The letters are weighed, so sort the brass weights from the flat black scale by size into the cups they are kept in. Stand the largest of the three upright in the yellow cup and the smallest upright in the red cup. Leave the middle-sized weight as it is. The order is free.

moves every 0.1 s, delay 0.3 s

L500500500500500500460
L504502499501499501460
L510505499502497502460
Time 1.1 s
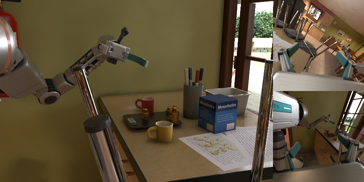C513 R424536369512507599593463491144e344575312 L492531505535507407413464465144e401576565

L523511498505494504460
L537517498508490506460
L547522498512487508460
L551525499513485509460
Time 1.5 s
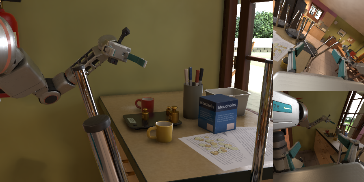C513 R424536369512507599593463491144e344575312 L495532505538509408415463462103e402575565

L549525501514484510479
L545525503514483510500
L541524506515483510500
L537524509515483510500
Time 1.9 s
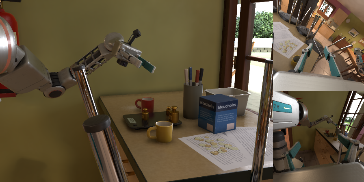C513 R424536369512507599593463491144e344575312 L513541504551529419428462442043e408567569

L533524512515484511500
L529524514515484511500
L525523517515485511500
L522523519515485511500
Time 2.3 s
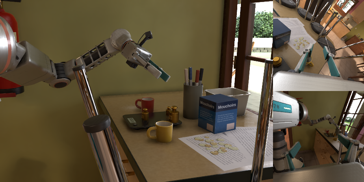C513 R424536369512507599593463491144e344575312 L525549507559548435445465424043e414556573

L519523522515485511500
L517521523515485511500
L514520526515485511500
L511519527515485511500
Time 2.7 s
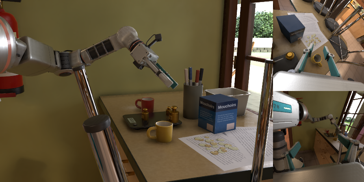C513 R424536369512507599593463491144e344575312 L532556513561564453461473412043e419544575

L508518528515485511500
L505516529516485511500
L503513529516486511500
L501510528515487511500
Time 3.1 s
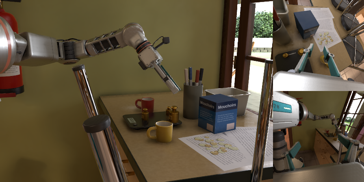C513 R424536369512507599593463491144e344575312 L536564523557579479482486402043e425531575

L499507526513488510500
L497504522511489508500
L497502517509492506500
L497501511506494504500
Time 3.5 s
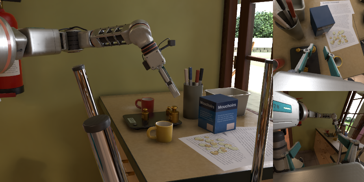C513 R424536369512507599593463491144e344575312 L537567532548588501498502400043e431518573

L499500506504497503500
L499500503
hold
hold
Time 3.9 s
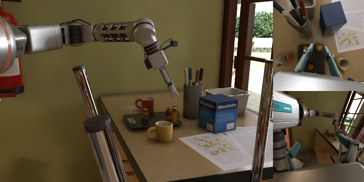C513 R424536369512507599593463491144e344575312 L536568536544589510504509400043e433513570

hold
L501502499499500503500
L501505499498500507500
L502509499497500513500
L503512498496500517500
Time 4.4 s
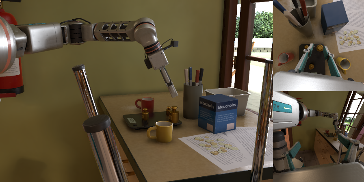C513 R424536369512507599593463491144e344575312 L536568536542590510504509401043e434512570

L504515498495500519500
L504516497494500519500
L503517496495500518500
L503518496495500515500
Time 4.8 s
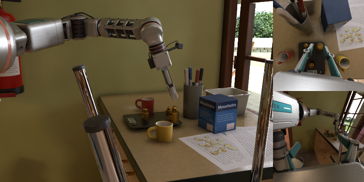C513 R424536369512507599593463491144e344575312 L536571536529595507503507400043e441502562

L502519497497500510500
L501519498498500506500
L500516500
L500512500
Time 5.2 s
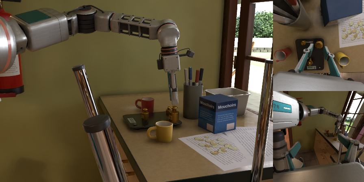C513 R424536369512507599593463491144e344575312 L537577535509600501503501400043e451499550

L500507500
L500504500500500500500
hold
hold
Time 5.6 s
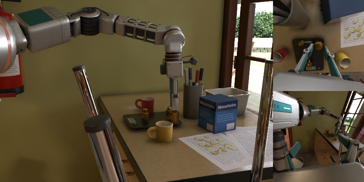C513 R424536369512507599593463491144e344575312 L538582535505600500503500400043e453500548

hold
L500499500500500500472
hold
L500500500
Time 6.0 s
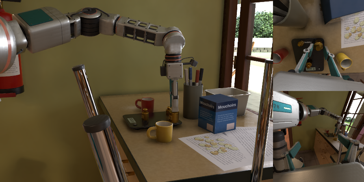C513 R424536369512507599593463491144e344575312 L538583535505600500503500400043e453500548

hold
L500499500
L500495500
L500489499
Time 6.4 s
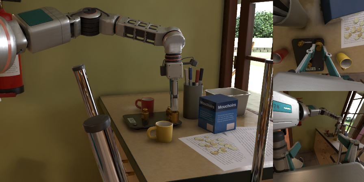C513 R424536369512507599593463491144e344575312 L538582535505600500503500400026e453500548

L499477496500498500500
L497466490500496500500
L492459478500493499500
L487461466500490499500e493483503
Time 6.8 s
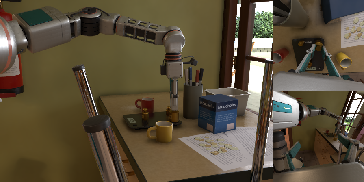C513 R424536369512507599593463491144e344575312 L537580535505600500503500400026e452499548

L482471453500486499500
L480482446500484499500
L480492445500485499500
L481496447500487499500
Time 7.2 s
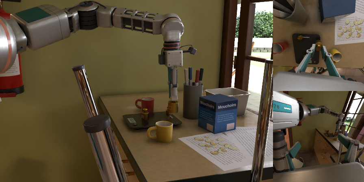C513 R424536369512507599593463491144e344575312 L534568525506600501514500401026e450493549

L483498453500489500500
L485499459499492500500
L488501467499495500500e505500493
L490504475499497500500e504501495
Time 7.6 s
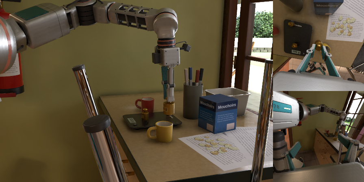C513 R424536369512507599593463491144e344575312 L528566507507600503530501405026e450490546

L493505484e503502497
L496505491
hold
hold
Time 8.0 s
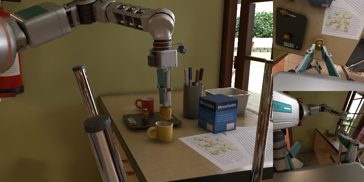C513 R424536369512507599593463491144e344575312 L524568497507600502535500406026e452489544

hold
hold
L500503500
L500509500
L500519500500500501500
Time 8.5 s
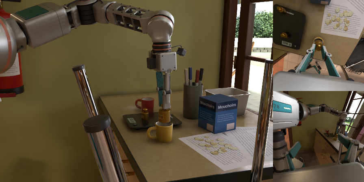C513 R424536369512507599593463491144e344575312 L524569496506600502535500406026e452490544

L500526500
L500529500
L500527500500500501500
L499521500
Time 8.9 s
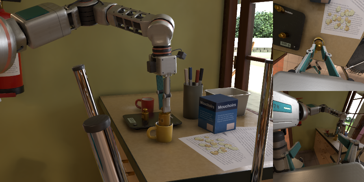C513 R424536369512507599593463491144e344575312 L524574496506600502535500406026e453491543

L500515500
L500510500
L500506500
L500503500
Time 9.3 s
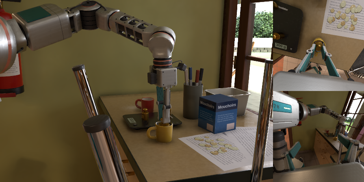C513 R424536369512507599593463491144e344575312 L524583496505600502535500406026e455494542

hold
hold
L500499500
hold
hold
